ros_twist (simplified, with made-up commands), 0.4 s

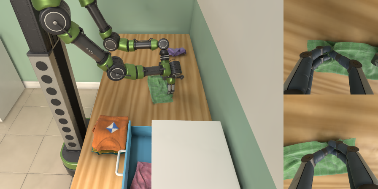R 609 -6 805, 1 -6 -100, 17 -98 6, 0, tips 0 0 141, 12 2 145, -12 3 144. L 575 128 821, -1 6 -100, 18 -98 -6, 0, tips 0 5 142, 12 -8 145, -12 -6 144. Base. Camera 472 -1086 1765, -3 74 -67, 100 3 -1

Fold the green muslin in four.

right_twist: {linear: {x: 0.000, y: -0.011, z: -0.010}, angular: {x: 0.02, y: 0.01, z: 0.02}}
right_gripper: {position: 0.000}
right_thumb: {thumb_x: 0.000, thumb_y: 0.000, thumb_z: 0.000}
right_index: {index_x: 0.000, index_y: 0.000, index_z: 0.000}
right_middle: {middle_x: 0.000, middle_y: 0.000, middle_z: 0.000}
left_twist: {linear: {x: 0.000, y: 0.000, z: -0.041}, angular: {x: 0.00, y: 0.00, z: 0.00}}
left_gripper: {position: 0.000}
left_thumb: {thumb_x: 0.000, thumb_y: 0.000, thumb_z: 0.000}
left_index: {index_x: 0.000, index_y: 0.000, index_z: 0.000}
left_middle: {middle_x: 0.000, middle_y: 0.000, middle_z: 0.000}
cmd_vel: {linear: {x: 0.000, y: 0.000}, angular: {z: 0.000}}
